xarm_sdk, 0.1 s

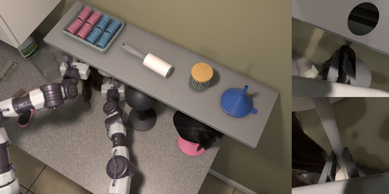R 818 236 163, 83 53 -16, 53 -85 0, 22. L 743 312 399, 93 31 -19, 32 -95 0, 10. Camera 242 -297 1473, 37 22 -90, 50 -87 -1
right.set_servo_cartesian([818.2, 236.1, 163.1, -179.7, -80.7, 31.9])
right.set_gripper_position(178)
left.set_servo_cartesian([742.9, 311.9, 398.7, -179.0, -79.3, 17.7])
left.set_gripper_position(82)

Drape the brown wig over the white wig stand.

right.set_servo_cartesian([818.5, 235.5, 163.3, -179.7, -80.8, 31.9])
right.set_gripper_position(99)
left.set_servo_cartesian([756.4, 289.2, 396.6, -180.1, -78.8, 16.7])
left.set_gripper_position(45)
